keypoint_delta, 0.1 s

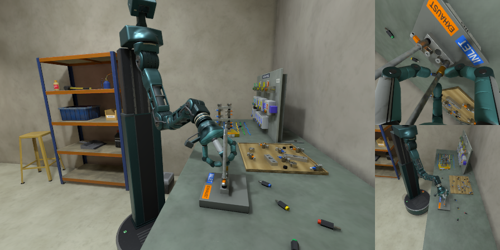R 124 255 557, 45 85 -27, 6 27 96, 32, tips 0 -24 138, 21 12 137, -20 12 137. Base. Camera 342, -1 20 98, 100 3 0

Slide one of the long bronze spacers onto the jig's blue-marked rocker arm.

R501460500498499494498501505t500497499i502501500m497502500 B500500500
